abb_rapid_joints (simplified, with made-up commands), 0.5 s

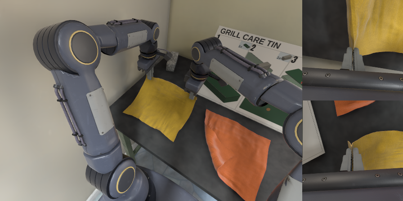R joints -34 53 22 61 -34 83 -33, 473 133 913, 7 0 -100, -100 0 -7, 3. L joints 6 16 -5 87 -19 70 87, 472 352 913, 8 0 -100, -100 -4 -8, 2. Torso joints 371. Base. Head 35 50. Camera 35 45 1380, 52 36 -77, 57 -82 0
T_ROB_R: MoveAbsJ [-33.7,53.3,21.9,61.4,-34.0,82.7,-32.7], v10, fine, tool0;
T_ROB_R: g_MoveTo 2.5;
T_ROB_L: MoveAbsJ [5.6,16.5,-5.1,86.8,-18.7,69.6,86.7], v10, fine, tool0;
T_ROB_L: g_MoveTo 2.5;
Set_torso [370.8];
Set_base [0.0,0.0,0.0];
Set_head [34.6,50.4];

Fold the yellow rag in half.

T_ROB_R: MoveAbsJ [-42.1,49.8,19.7,45.1,-39.1,94.1,-37.6], v300, fine, tool0;
T_ROB_R: g_MoveTo 0.0;
T_ROB_L: MoveAbsJ [1.8,9.5,-2.9,73.9,-18.0,79.2,83.9], v300, fine, tool0;
T_ROB_L: g_MoveTo 0.0;
Set_base [-0.1,-0.1,0.0];
